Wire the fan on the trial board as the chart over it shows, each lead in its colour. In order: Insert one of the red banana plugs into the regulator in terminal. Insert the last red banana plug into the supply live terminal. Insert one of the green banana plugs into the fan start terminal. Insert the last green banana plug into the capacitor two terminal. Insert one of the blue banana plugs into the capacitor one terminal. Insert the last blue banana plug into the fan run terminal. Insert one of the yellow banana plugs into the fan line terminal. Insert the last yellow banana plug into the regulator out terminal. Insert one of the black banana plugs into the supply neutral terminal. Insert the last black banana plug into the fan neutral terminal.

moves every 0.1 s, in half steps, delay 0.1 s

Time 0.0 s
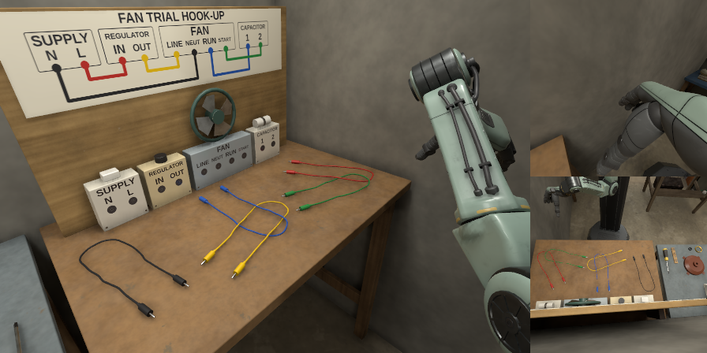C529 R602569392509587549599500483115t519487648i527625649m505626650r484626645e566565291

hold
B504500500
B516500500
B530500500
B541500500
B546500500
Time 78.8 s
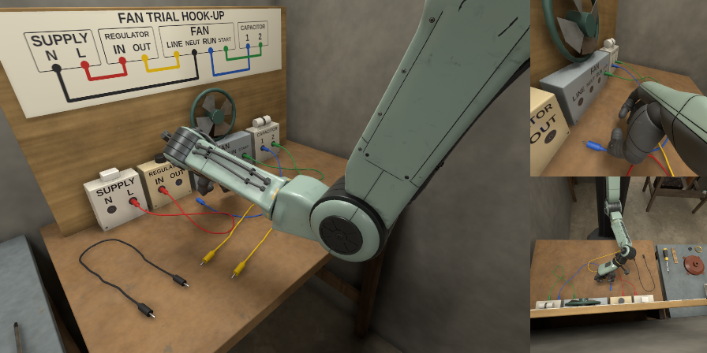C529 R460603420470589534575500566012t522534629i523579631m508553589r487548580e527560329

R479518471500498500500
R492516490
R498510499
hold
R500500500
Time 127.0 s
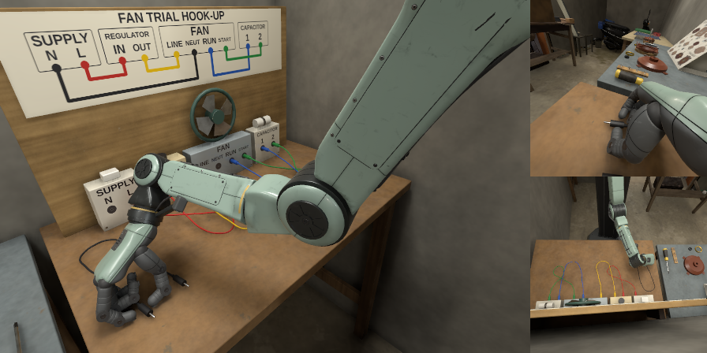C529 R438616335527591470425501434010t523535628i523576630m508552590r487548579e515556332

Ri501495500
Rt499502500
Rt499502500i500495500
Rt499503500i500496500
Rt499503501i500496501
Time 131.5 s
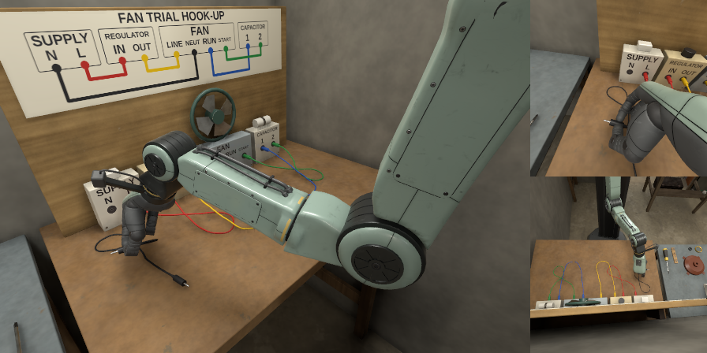C529 R423602362471589466457520588000t523541629i526566631m508554576r487552567e533563320

R490496518498536499500
R492498516497536498500
R492498516497536498500
R490496518498536499500
R490498518497536501500
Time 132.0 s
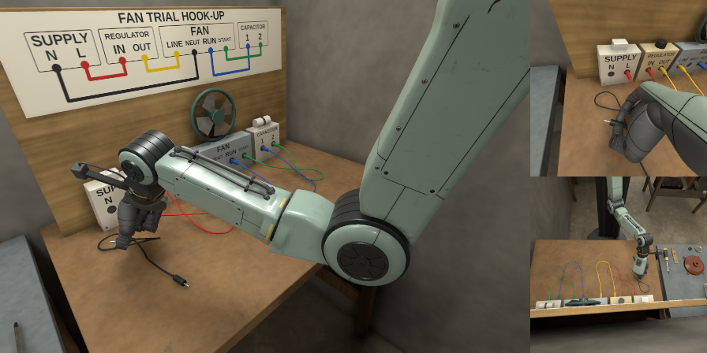C529 R420601367462589475490523597000t523541629i526566631m508554576r487552567e528562321

R490496518496536499500
R489496517496536499500
R489496517497536501500
R490498518497536501500
R489496519497536501500
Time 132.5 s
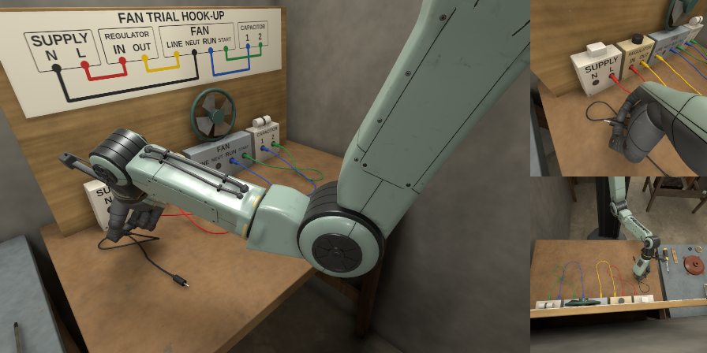C529 R417600373454588487524527593000t523541629i526566631m508554576r487552567e520559322

R489496519496536499500
R488496518497536501500
R488496518497536501500
R489496519496534502500
R488496521496536502500
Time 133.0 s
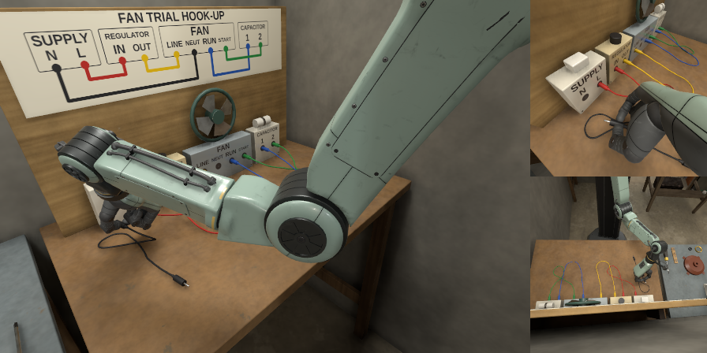C529 R414600379451587500554530579000t523541629i526566631m508554576r487552567e509555325

R485498522496536502500
R485498522499534502500
R484498523499530502500
R483500522499522502500t502510495i501492496
R483504522499512502500t502507497i500495498m500501499
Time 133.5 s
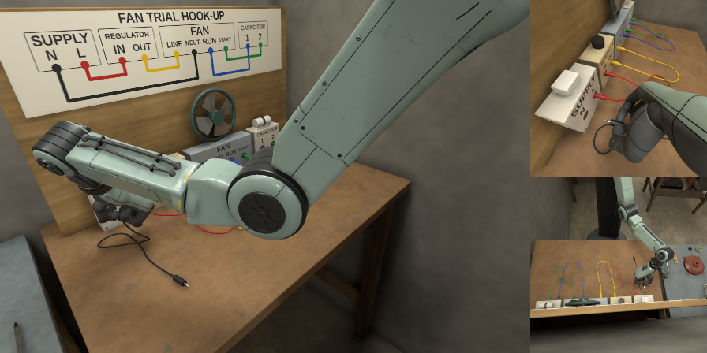C529 R410599385451586514576533556000t523541629i526566631m508554576r487552567e498548329

R486506517t502505498i500496499
R492502509
Rt500506497
Rm500499501
hold
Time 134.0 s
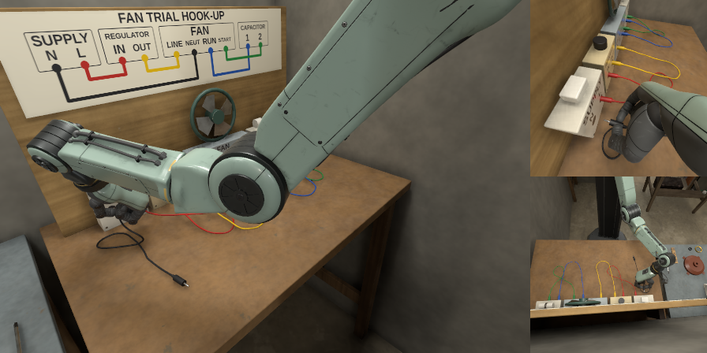C529 R407600389451586517578534552000t524541629i525567632m508555575r487552567e493544331

hold
R492504509500498500500
R484508516500494500500
R487512513
R496516507
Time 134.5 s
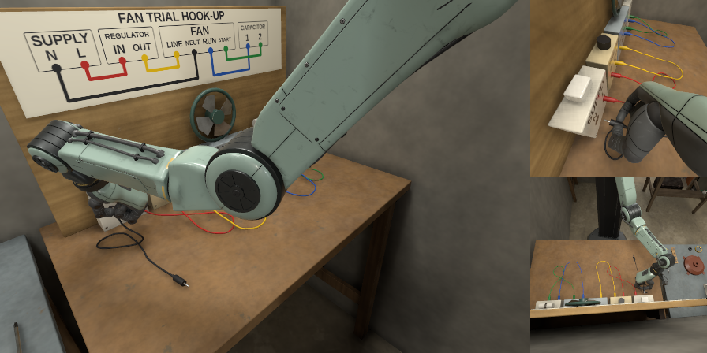C529 R405601391451586516577534554000t524541629i525567632m508554576r487552567e492543332

R497512505
R498506503
R498502503
R498502503
R495500504t499505498i501494496
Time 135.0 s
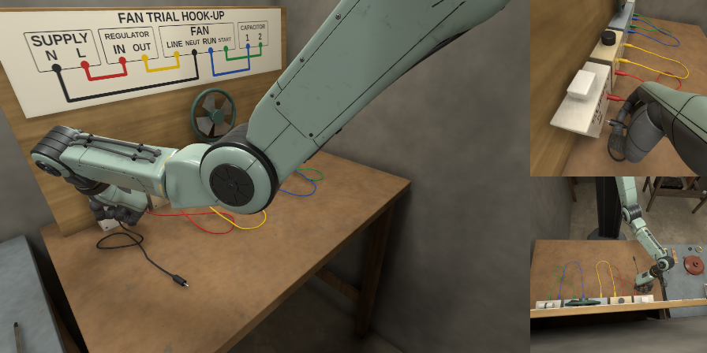C529 R404603392451586515577534554000t524541629i525567632m508554576r487552567e490542333

R494500506
R496500507
R497500505
Rt500506498
R498498503t500507497i501493497
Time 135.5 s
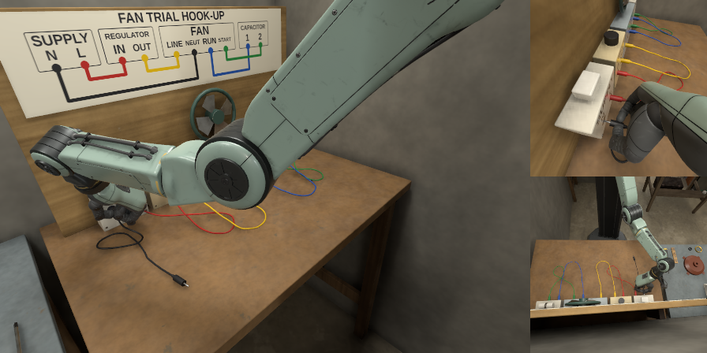C529 R403604393451586515577534554000t523541629i525566631m508554576r487552567e489540334

Rt500508497
Rt501509496i502491496
Rt501510496i502490495
Rt501511495i502489494
Rt501514493i502487492r500499501
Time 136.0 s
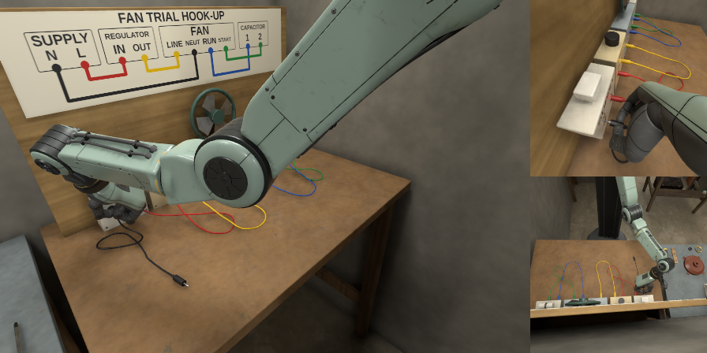C529 R402603394451586515577534554000t522541629i525566631m508554576r487552567e489540334

R497500505502500501500t503522488i505480487m500500501r500499502
R493500507505502503500t502520489i504482488m500501500r500500501
R489498512t502516492i503485491r500500499
R487498515500500500500t503519490i504482489m500500499
R488498518498496499500t503521488i504479486
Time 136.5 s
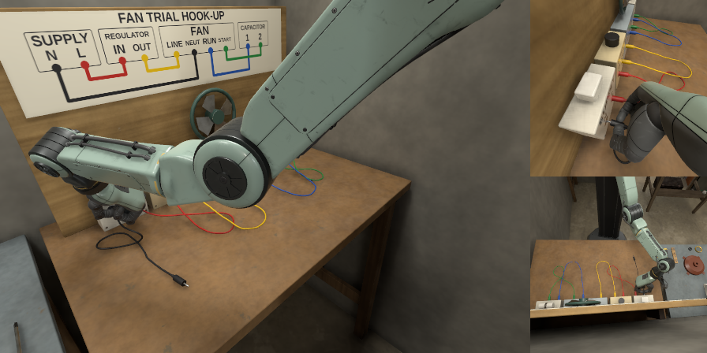C529 R401603394450585518577534554000t522542629i525566631m508554576r487552568e488540334

R490502515498492499500t505524486i505477484
R490502515497492501500t505526484i506474481
R489502517497490501500t506529482i507472479
hold
R489502519499492502500
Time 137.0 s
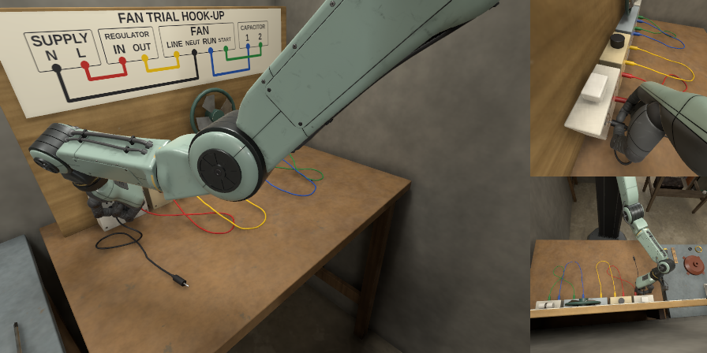C529 R401603395451586515575533557000t521543629i524566632m508554576r487551567e487538336

Ri507472478
hold
R488504518
hold
hold
R490504518498488503500
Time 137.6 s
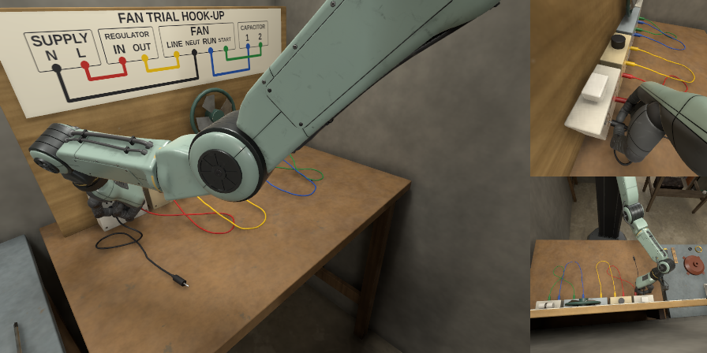C529 R401603395451586515575533557000t521543629i524566632m508554576r487551567e487538336

R493504517498484503500
R493504517493490500500
R489502517489498498500
R488502514492506497500
R488502511496510499500
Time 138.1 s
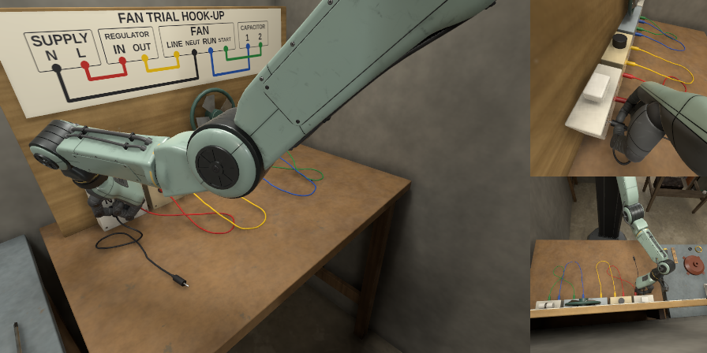C529 R401603395453587512576533556000t521543629i524566633m508554576r487551567e486537336

R489502509502510504500
R491504510509506508500
R495504511512496511500
R495504514510488509500
R495504514504486505500
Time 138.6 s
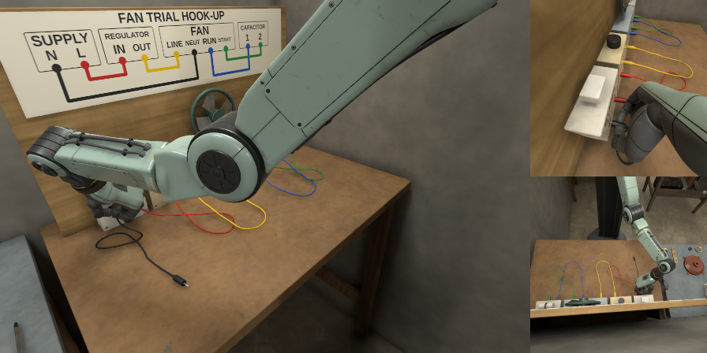C529 R401603396449584520577533555000t520543629i524566633m508554576r487551567e487538335

R494504515499486502500
R494502515496490499500
R492502516494494498500
hold
R493502514
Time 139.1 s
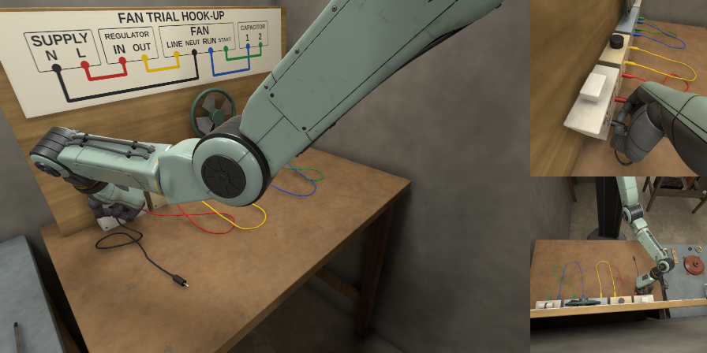C529 R401603395450585517575533557000t521543630i524566633m508554576r487551567e488539335

hold
hold
hold
R499502509
R503502502t504523486i505478484
R506502502t501508496i502492495
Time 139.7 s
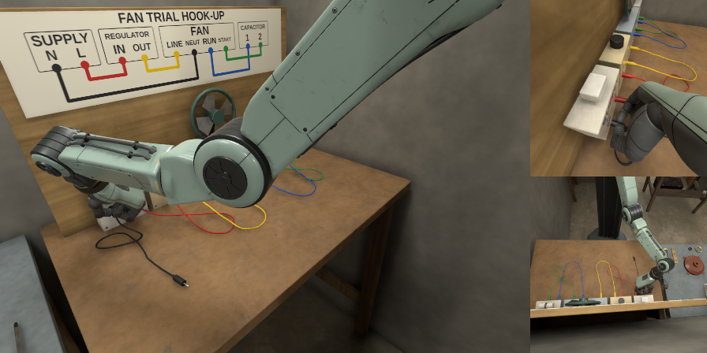C529 R401603395450585517575533558000t521543630i524566633m508554576r487551567e489540335

Rt500499500i500501500
hold
R503504502
Rt500500499i500502500
Rt500498499i500504500
R503506502497500501500t500494499i499510499m500499504r500499504
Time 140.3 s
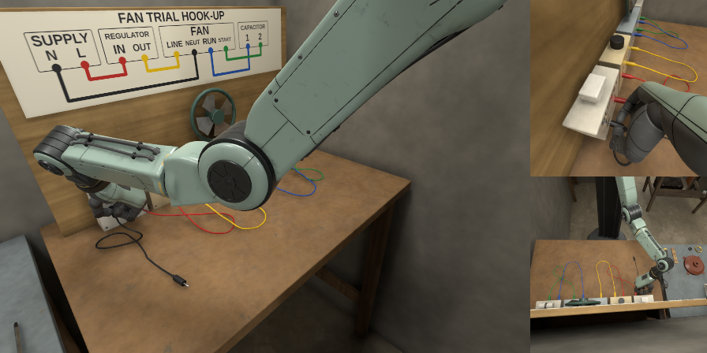C529 R401603395449585516574533559001t522540630i524566633m508554576r487551567e490541334

Rt500490500i498515498m500499507r500498506
Rt501492500i498517498m500501508r500499506
Rt501497500i498516499m500500507r500499507
Rt501502499i498514500m500500503r500499506
Ri498513502m500500503r500499505
